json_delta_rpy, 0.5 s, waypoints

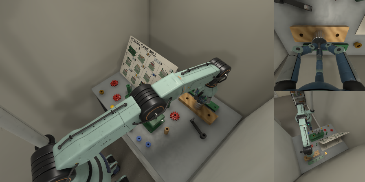R 709 -123 961, 8 -1 -100, 50 86 3, 8, tips 0 -13 146, 10 7 146, -9 5 146. Base. Camera 193 -245 1659, 32 48 -82, 77 -63 -7

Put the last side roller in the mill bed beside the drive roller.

{"arm": {"position": {"x": -2.9, "y": 0.7, "z": 33.7}, "rotation": {"roll": -0.2, "pitch": 0.1, "yaw": 0.2}, "grip": 0.10, "thumb": {"thumb_x": 0.0, "thumb_y": 21.9, "thumb_z": -13.0}, "index": {"index_x": -26.0, "index_y": -16.6, "index_z": -20.5}, "middle": {"middle_x": 25.0, "middle_y": -15.1, "middle_z": -20.5}}, "base": {"forward": -0.2, "left": 0.0, "turn_left": 0.0}}
